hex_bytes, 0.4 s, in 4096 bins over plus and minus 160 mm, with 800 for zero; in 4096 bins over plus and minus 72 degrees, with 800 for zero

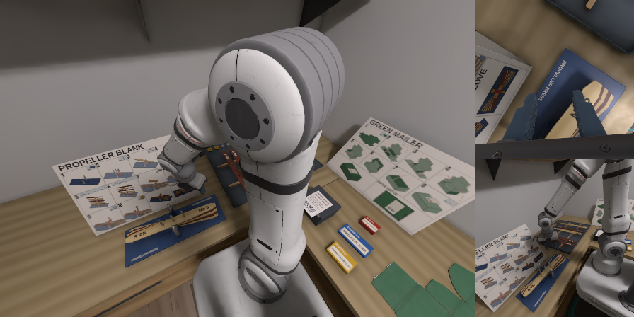R -159 537 358, 9 98 18, 90 0 -44, 40. Base. Camera 660, 0 71 70, 100 0 0

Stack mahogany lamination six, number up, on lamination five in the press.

C1DA0096E8807EB593A38800800800
